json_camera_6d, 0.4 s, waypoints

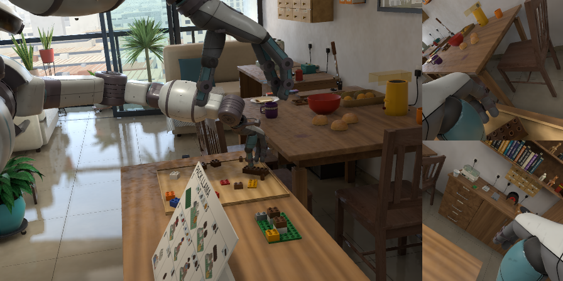R 52 -85 840, 7 95 30, 98 -13 18, 119, tips 21 -14 152, 30 130 154, 6 130 155. L 165 74 1794, 7 95 30, -53 29 -80, 46, tips 21 -25 153, 34 -91 154, 9 -91 154. Base. Camera 684, -7 -95 -30
{"right": {"position": [0.052, -0.085, 0.840], "rotation": [-0.206, -0.280, 0.938, 0.976, -0.130, 0.175], "gripper": 0.119, "thumb": [0.021, -0.014, 0.152], "index": [0.030, 0.130, 0.154], "middle": [0.006, 0.130, 0.155]}, "left": {"position": [0.165, 0.074, 1.794], "rotation": [0.845, 0.101, -0.526, -0.531, 0.287, -0.797], "gripper": 0.046, "thumb": [0.021, -0.025, 0.153], "index": [0.034, -0.091, 0.154], "middle": [0.009, -0.091, 0.154]}, "base": [0.000, 0.000, 0.000]}

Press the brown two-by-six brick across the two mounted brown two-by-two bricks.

{"right": {"position": [0.052, -0.084, 0.840], "rotation": [-0.206, -0.281, 0.938, 0.976, -0.132, 0.174], "gripper": 0.119, "thumb": [0.021, -0.014, 0.152], "index": [0.030, 0.130, 0.154], "middle": [0.006, 0.130, 0.155]}, "left": {"position": [0.166, 0.081, 1.795], "rotation": [0.844, 0.101, -0.526, -0.531, 0.289, -0.797], "gripper": 0.047, "thumb": [0.021, -0.025, 0.153], "index": [0.034, -0.091, 0.155], "middle": [0.009, -0.092, 0.154]}, "base": [0.000, 0.000, 0.000]}
